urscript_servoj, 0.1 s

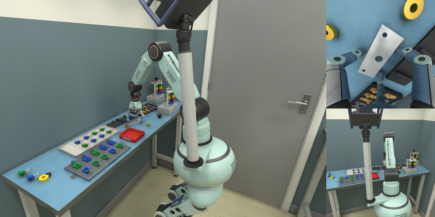R joints 17 27 106 5 38 -16, 441 -138 17, 0 0 -100, 100 -7 0, 81, tips 0 -48 147, 42 24 147, -42 24 147. Torso joints 244. Base. Camera -291 897 597, 41 -84 -36, -89 -45 3
servoj([0.2913, 0.4705, 1.8548, 0.0792, 0.6595, -0.2803])
rq_move(110)
set_thumb([0.000, -0.048, 0.147])
set_index([0.042, 0.024, 0.147])
set_middle([-0.042, 0.024, 0.147])
set_torso([0.244])
set_base([0.000, 0.000, 0.0000])

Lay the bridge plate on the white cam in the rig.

servoj([0.2911, 0.4750, 1.8553, 0.0795, 0.6546, -0.2808])
rq_move(118)
set_thumb([0.000, -0.047, 0.146])
set_index([0.040, 0.023, 0.147])
set_middle([-0.040, 0.023, 0.147])
